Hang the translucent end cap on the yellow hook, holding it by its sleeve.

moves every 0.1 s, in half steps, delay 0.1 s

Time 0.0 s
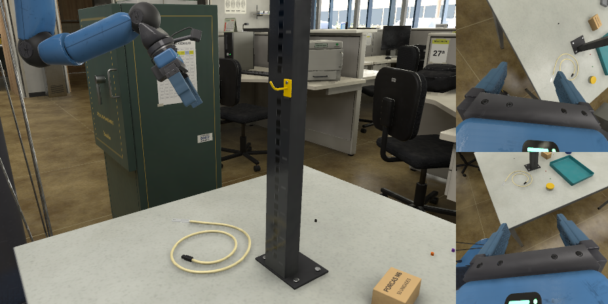C519 R388539369581558511525484404094e308510436 L483541474549584477494477403094e378509508

hold
B500502498
B500507494
B499513487
B499520480
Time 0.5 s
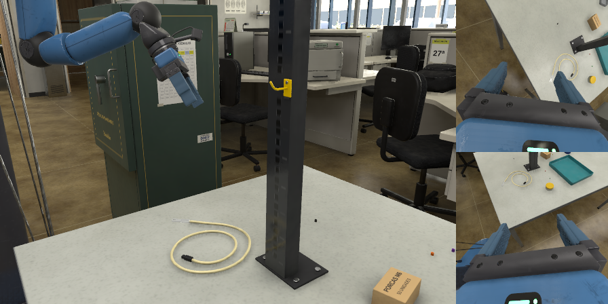C519 R387539370581557510523485404094e308510437 L483541473549584476492477403094e379509508

B499526474
B499532469
B499537464
B499542459
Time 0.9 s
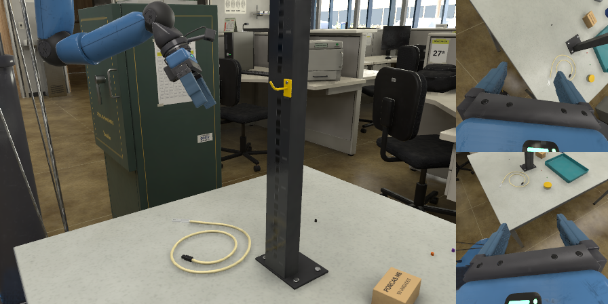C519 R387539374582558503515484402094e313510446 L491541469547584472484477404094e389509512

B499547454
B499550451
B499552448
B499554446
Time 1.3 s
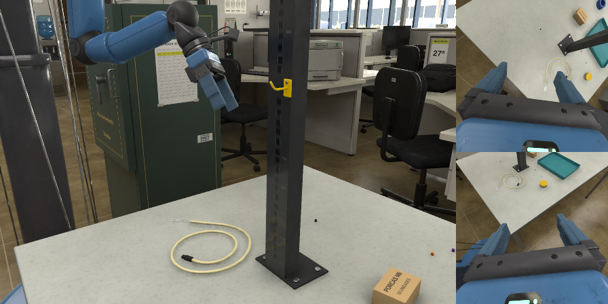C519 R386539381581558492501484401094e323510462 L504541460542584466471477407094e408509517

B499556445
B499557445
B499556446
B500555446
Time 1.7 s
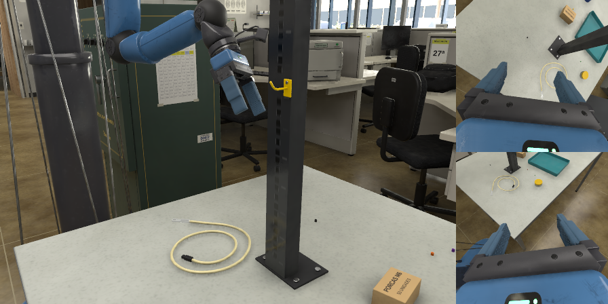C519 R388539389579558478484484402094e339510480 L517541448536584459456477414094e431509520

B500552448
B499549451
B499546455
B499542459
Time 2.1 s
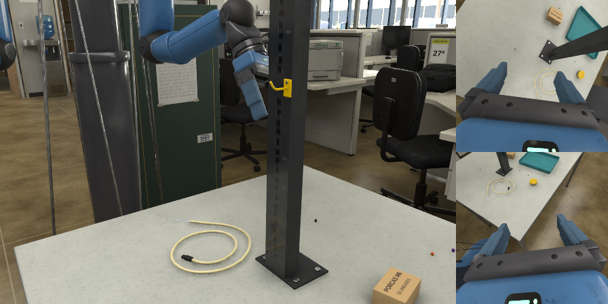C519 R390539396574558466469484406094e356510494 L527541434529584454443477421094e454509519

B499537463
B498532468
B499526474
B499520481
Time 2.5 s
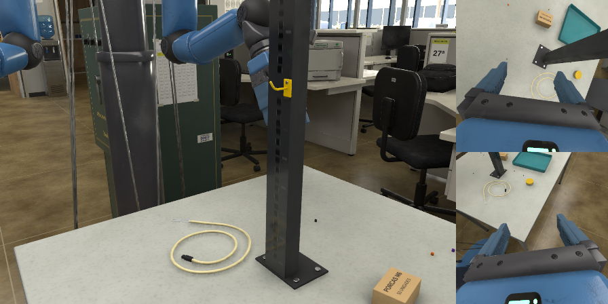C519 R392539401570558458459484410094e370510502 L532541424524584451435477428094e470509516

B499513487
B499507493
hold
hold
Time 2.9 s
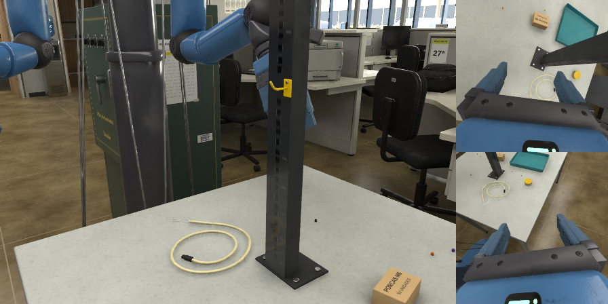C519 R393539403569558456456484411094e375510505 L534541421522584450432477430094e476509514

hold
hold
hold
L498504501499492508500
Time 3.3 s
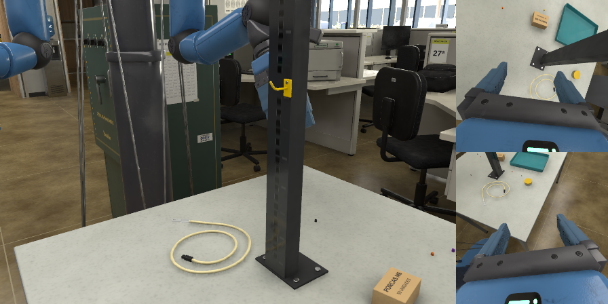C519 R393539403569558456456485411094e375510505 L533541421522584450432477430094e476509514

L491506502498484517500
L484508503500476526500
L480512504501470530500
L478514505503466532500
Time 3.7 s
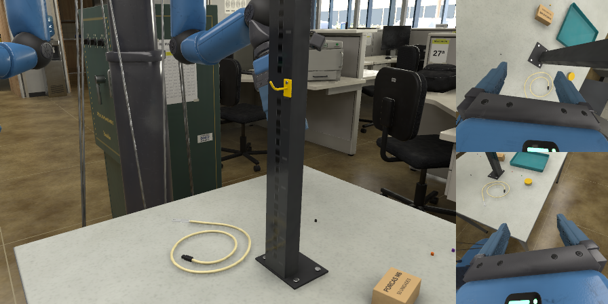C519 R393539403569558456456484411094e375510505 L531543421517587453447467422094e476509513

L479514506503466532500
L481514505504466533500
L479516506505464532500
L479516506507464531500
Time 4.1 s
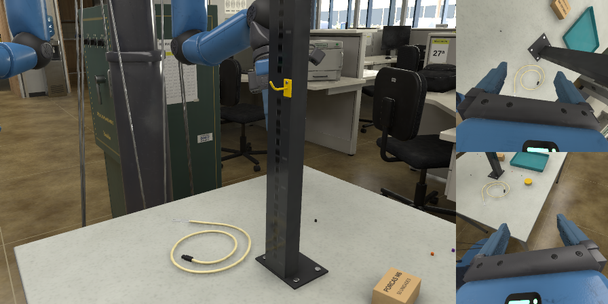C519 R393539403569558456456484411094e375510505 L526546422507591458478460411094e477509511

L477516506507464531500
L478514505507464528500
L478514505507464528500
L477516506510464528500
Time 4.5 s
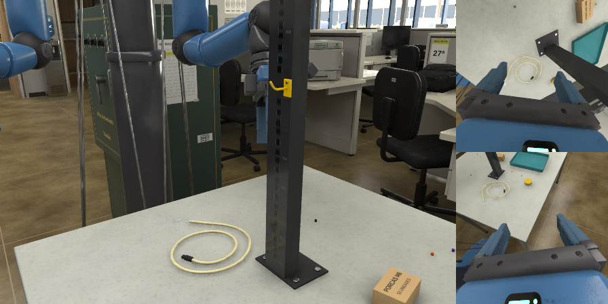C519 R393539402569558456456484411094e375510505 L521550424497593463513464408094e478509510

L477516506513464528500
L477516506513464528500
L477516506513464525500
L477514506515464524500
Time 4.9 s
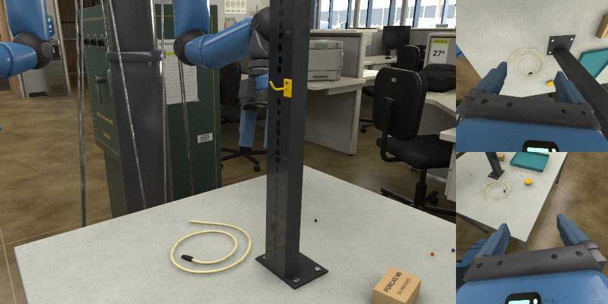C519 R393539402569558456456484411094e375510505 L516553425487594470545478413094e480509508

L475514507515464524500
L477514506516462523500
L477516506517462524494
L475514505519464523500
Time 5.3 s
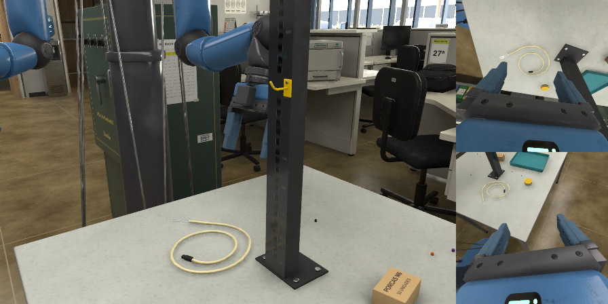C519 R393539403569558456456484411094e375510505 L511557426477594476570499428094e481510507

L475514505521464522490
L475514505519464520500
L477514506521464519485
L475514505524464519500
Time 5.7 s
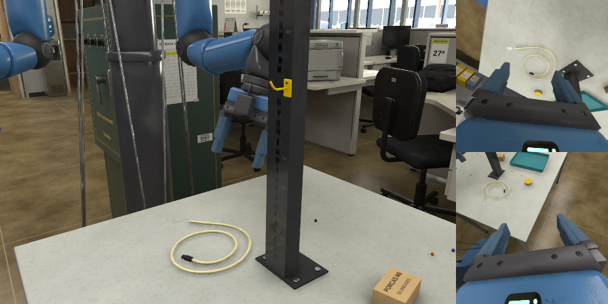C519 R393539402569558456456485411094e375510505 L505560427468593482585520452079e482510505

L477514503524464519496
L477514503524464519500
L478514502524464517495
L478514502525466515500
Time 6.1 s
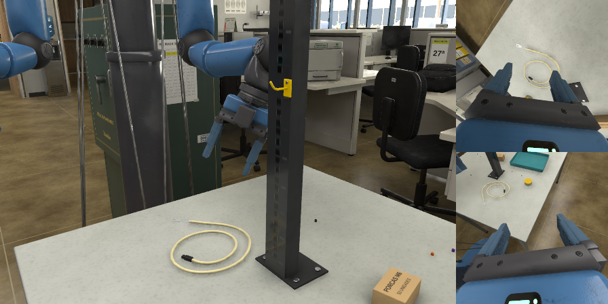C519 R393539402569558456456484411094e375510505 L500563428458590489590539482070e483510503

L478514502527466517496
L478514502528464516500
L478514502530466514495
L480514501530466514500
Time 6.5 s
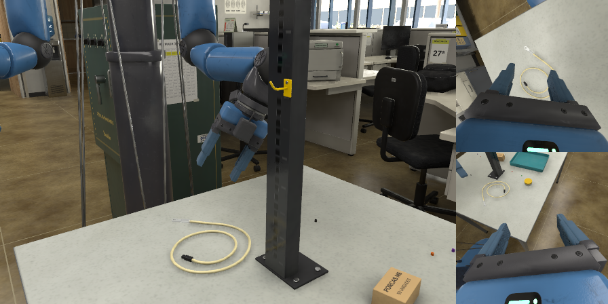C519 R393539403569558456456484411094e375510505 L495567428450587495585550516061e485510501

L482514500530466512495
L482514500530468512500
L482514500531468513496
L482516500533468512500
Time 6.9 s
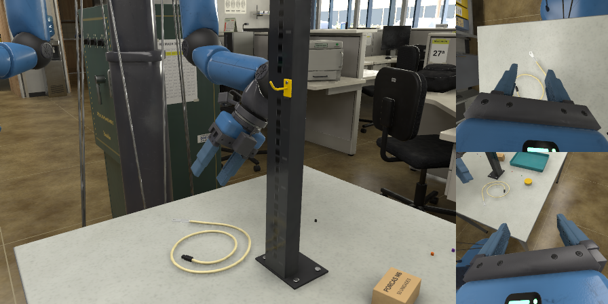C519 R393539402569558456456484411094e375510505 L491570428442582502572550548052e487509497

L484516500533470509495
L486516499533470509500
L485516497536470509496
L487518497536470509500
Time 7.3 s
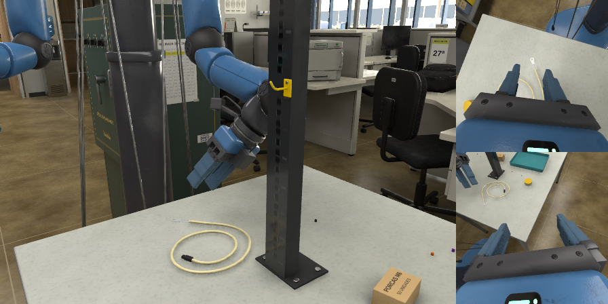C519 R393539403569558456456484411094e375510505 L488574428435576508554539575043e489509493

L487518497536472506497
L487518497536472506500
L489518496535474505500
L490516498532476505500
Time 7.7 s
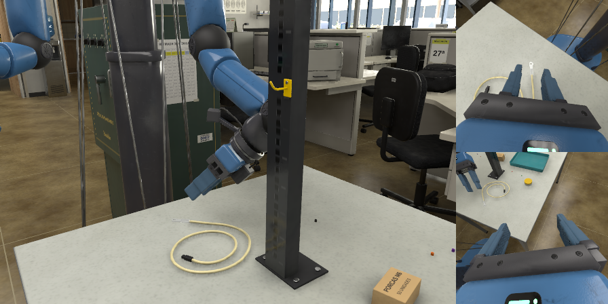C519 R393539402569558456456484411094e375510505 L485578428429569513534517593040e492508486

L490516498527480504500
L492522499518488503500
L491524502508494501500
L493516501
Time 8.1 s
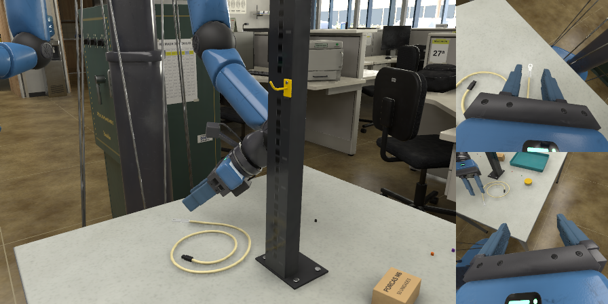C519 R393539402569558456456484411094e375510505 L483582427425564516522501598040e495506480

L497506500502500499500
L500500500
hold
L498500501500500500494
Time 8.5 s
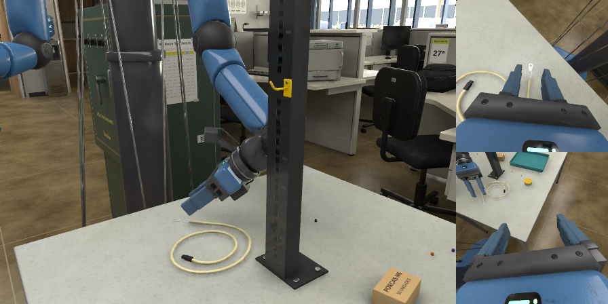C519 R393539403569558456456484411094e375510505 L482584427425564517521500598040e495506479

L491510502498498501500
L484522506498496501485
L483526504500494500500
L487526503500494500495
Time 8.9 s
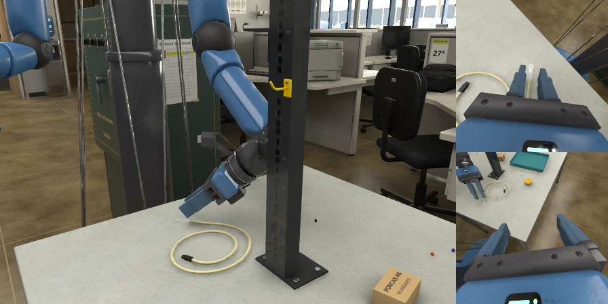C519 R393539402569558456456484411094e375510505 L480587428424564515519500598025e495506479

L493522501
L497516500
L500508500
L500504500
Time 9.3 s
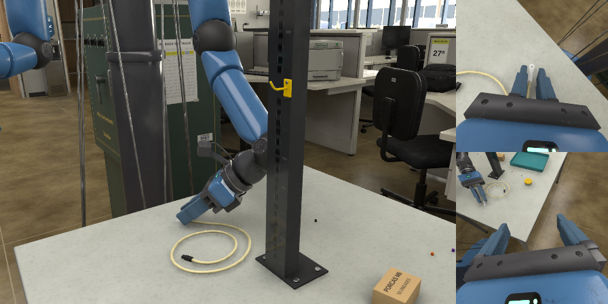C519 R393539403569558456456484411094e375510505 L478591428424564513517500598021e495505478

hold
hold
L498500501500500500479
hold
hold
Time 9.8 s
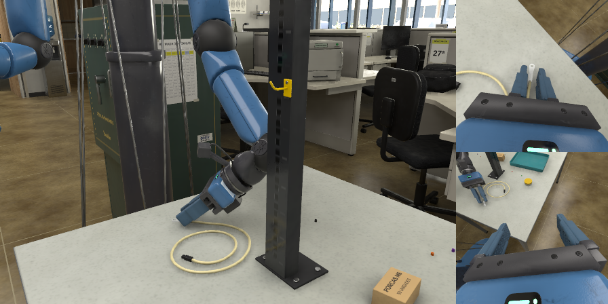C519 R393539403569558456456484411094e375510505 L478592428424564513517500598021e495505477

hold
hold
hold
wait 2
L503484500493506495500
